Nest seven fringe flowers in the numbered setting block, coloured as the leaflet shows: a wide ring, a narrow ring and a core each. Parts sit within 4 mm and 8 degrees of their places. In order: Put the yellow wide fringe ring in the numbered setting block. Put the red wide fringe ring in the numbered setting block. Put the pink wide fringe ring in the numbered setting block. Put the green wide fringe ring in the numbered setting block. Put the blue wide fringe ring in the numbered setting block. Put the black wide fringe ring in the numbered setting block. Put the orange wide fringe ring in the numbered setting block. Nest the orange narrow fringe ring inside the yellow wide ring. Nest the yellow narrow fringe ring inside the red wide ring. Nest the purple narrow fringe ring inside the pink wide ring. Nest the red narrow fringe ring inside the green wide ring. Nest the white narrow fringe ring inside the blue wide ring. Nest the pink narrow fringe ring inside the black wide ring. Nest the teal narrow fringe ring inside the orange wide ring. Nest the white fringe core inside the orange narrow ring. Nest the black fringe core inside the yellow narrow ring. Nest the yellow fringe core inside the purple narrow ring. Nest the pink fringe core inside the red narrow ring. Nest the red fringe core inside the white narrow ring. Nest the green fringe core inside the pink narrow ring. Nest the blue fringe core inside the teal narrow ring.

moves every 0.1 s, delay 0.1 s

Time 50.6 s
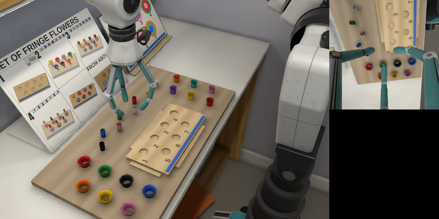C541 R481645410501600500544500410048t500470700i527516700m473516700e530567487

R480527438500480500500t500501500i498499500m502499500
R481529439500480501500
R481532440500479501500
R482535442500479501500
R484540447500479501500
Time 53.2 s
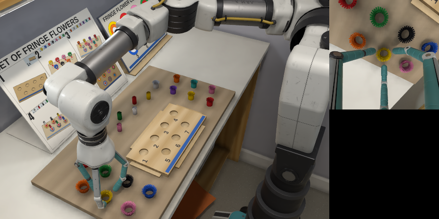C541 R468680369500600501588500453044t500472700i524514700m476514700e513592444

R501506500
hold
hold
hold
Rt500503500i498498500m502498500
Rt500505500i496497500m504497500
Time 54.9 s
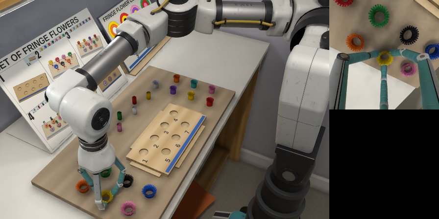C541 R468683369500600500588500453021t500484700i516508700m484508700e513594444

R513476520i493497498m507497498
R520475533
R527478544
R531482550
R534488553
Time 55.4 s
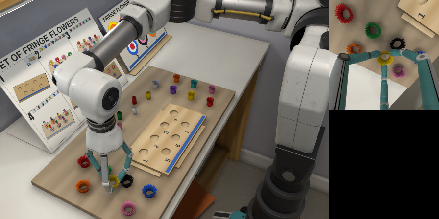C541 R472676378499600500588501453021t500485700i515509700m485509700e514587455

R534492554
R533497553
R531502550
R525506540
R519509529
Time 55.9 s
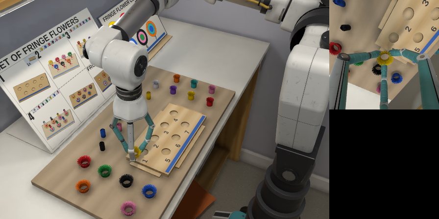C541 R485673400499600500588501453021t500485700i515509700m485509700e522583479

R511507516
Rt500503499i492498498m508498498
hold
hold
hold
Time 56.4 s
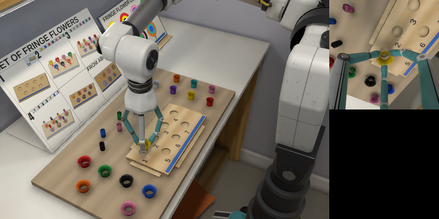C541 R490675408500600500588500453021t500485699i515509700m485509700e525584487

hold
R500500498
hold
R500501498
R500500498
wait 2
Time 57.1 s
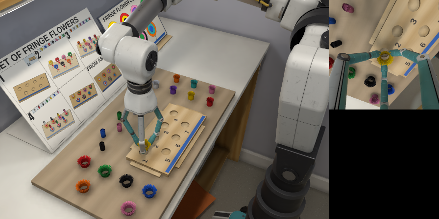C541 R490676407500600500588500453021t500485699i515509700m485509700e525584486

R500504499
R499509499
R499512499
R499511499
R500508499
R500505499
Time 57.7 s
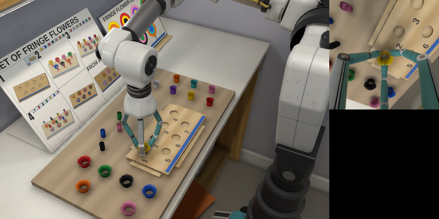C541 R490679407500600500588500453021t500485699i515509700m485509700e525586486

R500503499
hold
hold
hold
Rt500501500i496499499m504499499
Rt500499500i500500501m500500501
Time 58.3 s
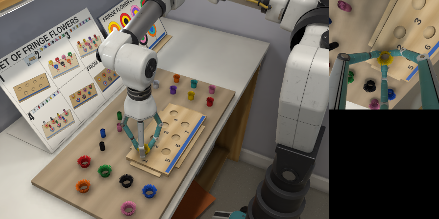C541 R489681408500600500588500453021t500485699i515509700m485509700e525587486

Ri501501500m499500500
Rt500498500i501501500m498501500
Rt500498500i502501500
Rt500497500i503502500m497502500
Rt500492500i508505500m492505500
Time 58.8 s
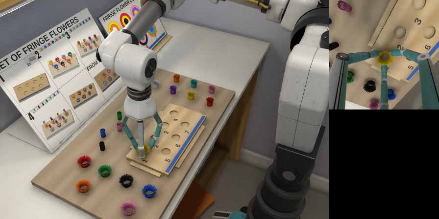C541 R489681408500600500588500453025t500482700i517510700m483510700e525587486

Rt500489500i512507499m488507499
Ri511506499m489506499
Ri505502500m495503500
Ri498498500m502499500
Rm504497500
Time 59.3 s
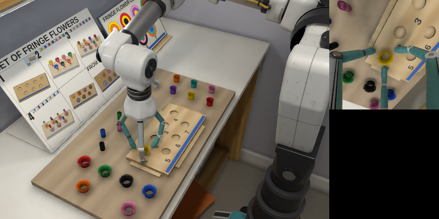C541 R489681408500600500588500453051t500471700i529517699m471517699e525587486

Rt500504499i496498499
Rt500505499i496498499m504498499
R501499498t500499500i499500500m501500500
R502498498
hold
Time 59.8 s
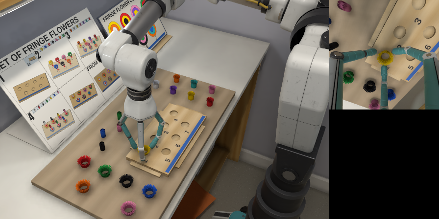C541 R490681407500600500588500453043t500473699i524514699m476514699e525587486

R501498498
hold
hold
R500490497
R497482496
R483478494
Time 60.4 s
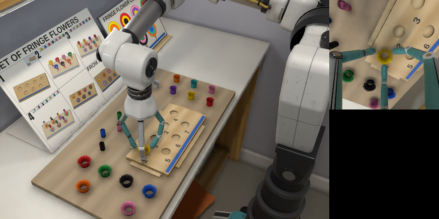C541 R490679407500600500588500453044t500471699i525514699m475515699e525586486

R467480491
R452486489
R443491487
R440496486
R440500486
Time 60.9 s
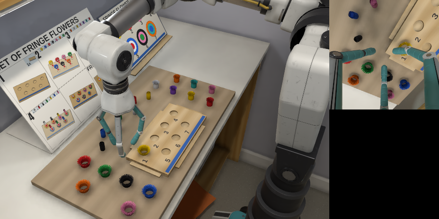C541 R474673403501600500588499453044t500471699i525514699m475515699e521585479

R442505487
R446508488
R457511490
R469512493
R483509495
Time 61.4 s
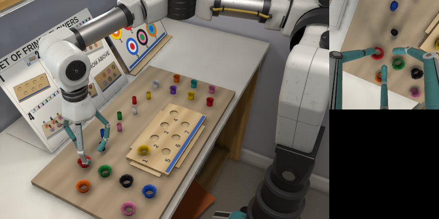C541 R452676399501600500588499453044t500471699i525514699m475515699e515591462

hold
hold
R500500500
hold
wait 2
R500506499
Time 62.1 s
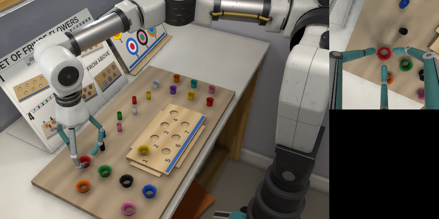C541 R449678398500600500588500453044t500471699i525514699m475515699e514593458

R500512499
R500516500
R500515500
R500510500
hold
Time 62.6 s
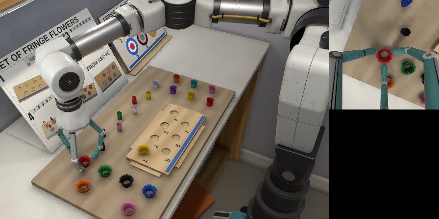C541 R449682398500600500588500453044t500471699i525514699m475515699e514596457

R501501499
hold
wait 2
Rt500502500i499499500m502499500
Rt500505500i497498500m503498500
Rm503498500
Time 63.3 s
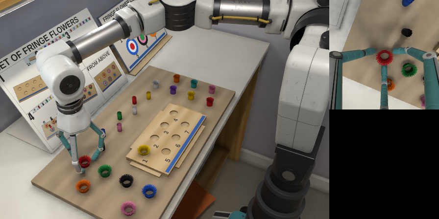C541 R449684398500600500588500453044t500472699i524514699m476514699e514596457

Rt500505500i497498500m503498500
Rt500504500i497498500m503498500
Rt500504500i497498500m503498500
Rt500504500i497498500m503498500
Rt500504500i497498500m503498500
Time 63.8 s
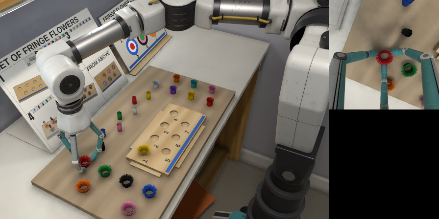C541 R449684398500600500588500453030t500480699i519511699m481511699e514596457

Rt500504500i497498500m503498500
Rt500504500i497498500m503498500
Rt500505500i497498500m504498500
Rt500503499i497498499m504498499
R501498500i494498498m505497498
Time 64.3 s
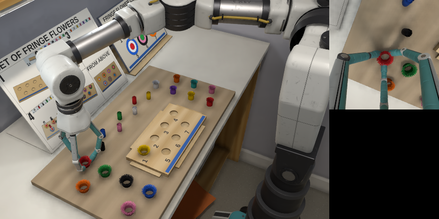C541 R449684398500600500588500453022t500486700i517509699m484509700e514596457

R505491501
R510483504m505498498
R522477509
R535475516m505499499
R546478521
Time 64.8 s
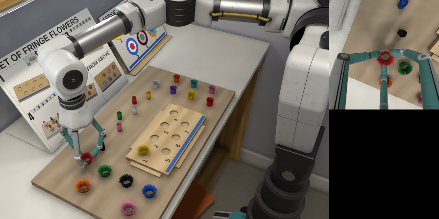C541 R451680399500600500588500453021t500486699i516509699m484508699e515593461

R553482524m506499499
R557487525
R558490526m506499498
R558494526
R558497526
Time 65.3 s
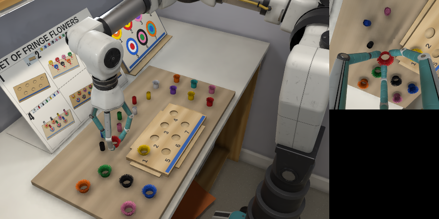C541 R471673409499600500588501453021t500486699i516509699m484509699e522586481

R557501525i495499499
R553504524
R543507519
R531509513i494499498
R518507506
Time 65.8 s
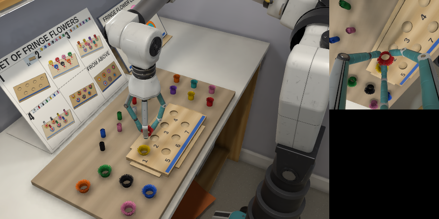C541 R493674420499600500588501453021t500486699i516509699m485509699e532583497

R509504502500500499500
hold
Rt500501500
hold
hold
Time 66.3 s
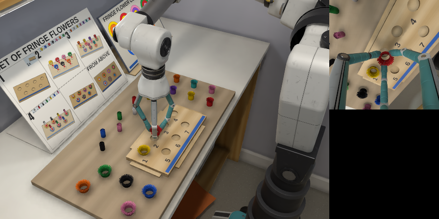C541 R498676422500600500588500453021t500486699i516509699m484509699e534584500

R499505499
R497510499
R497512499
R498511499
R499508499
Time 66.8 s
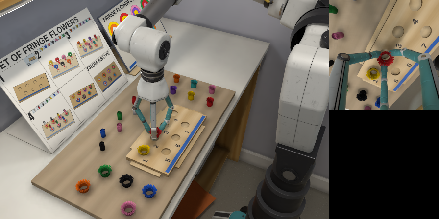C541 R497678422500600500588500453021t500486699i516509699m484509699e534586500

R500506499
hold
hold
hold
hold
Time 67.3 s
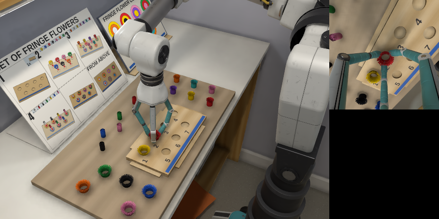C541 R497681422500600500588500453021t500486699i516509699m484509699e533587500

Rt500501500i497500500m503500500
Rt500499500i500500501m500500501
Ri501500500m499500500
Rt500498500i501501499m498501499
Rt500497500i502501499
Rt500497500i502502500m498502500
